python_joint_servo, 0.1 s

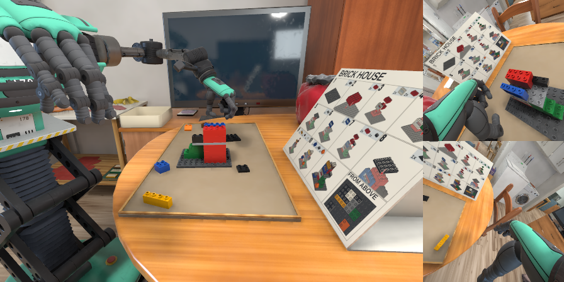R joints 99 50 -71 122 -117 93 -112, 498 -117 239, 0 0 -100, 100 -1 0, 96, tips 15 -12 123, 21 106 124, 4 107 126, -13 107 122, -28 104 102. L joints 106 85 -100 115 73 -50 26, 520 330 117, 1 -1 -100, -98 19 -1, 22, tips 16 -21 106, 17 -72 108, 6 -44 74, -10 -41 66, -21 -39 59. Torso joints 189. Base. Camera 778 -288 287, -40 85 -34, 91 42 -3
right.servo_j([1.728, 0.867, -1.237, 2.132, -2.040, 1.620, -1.955])
right.gripper.move(0.096)
right.move_thumb(0.015, -0.012, 0.123)
right.move_index(0.021, 0.106, 0.124)
right.move_middle(0.004, 0.107, 0.126)
right.move_ring(-0.013, 0.107, 0.122)
right.move_little(-0.028, 0.104, 0.102)
left.servo_j([1.846, 1.475, -1.745, 2.015, 1.266, -0.870, 0.458])
left.gripper.move(0.022)
left.move_thumb(0.016, -0.021, 0.106)
left.move_index(0.017, -0.072, 0.108)
left.move_middle(0.006, -0.044, 0.074)
left.move_ring(-0.010, -0.041, 0.066)
left.move_little(-0.021, -0.039, 0.059)
torso.move(0.189)
base.move(0.000, 0.000, 0.000)

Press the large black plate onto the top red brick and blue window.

right.servo_j([1.727, 0.866, -1.238, 2.131, -2.041, 1.620, -1.955])
left.servo_j([1.816, 1.528, -1.730, 1.832, 1.698, -0.813, -0.233])
left.move_index(0.016, -0.073, 0.107)
left.move_little(-0.021, -0.039, 0.060)
